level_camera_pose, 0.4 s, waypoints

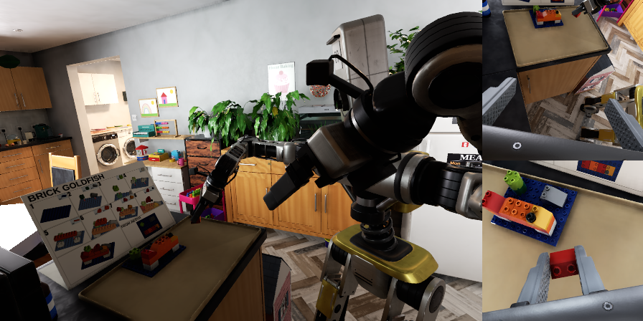R -186 392 805, -58 81 -6, -10 0 100, 30. L 81 131 338, -40 68 62, 83 -3 56, 110. Base. Camera 1413, -2 25 97, 100 7 0
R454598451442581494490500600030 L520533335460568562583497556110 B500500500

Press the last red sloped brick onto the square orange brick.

R443598444449581470449500586000
